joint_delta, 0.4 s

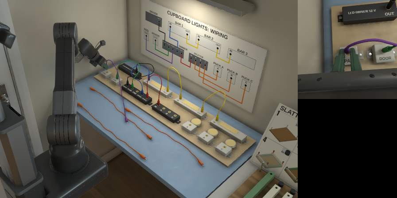R joints -49 65 62 -46 37 84, 654 459 79, 57 -1 -82, -3 -100 0, 11. Torso joints 503. Camera -469 -954 1233, 57 54 -61, 69 -72 1

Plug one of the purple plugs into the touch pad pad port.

R501499504498498502489
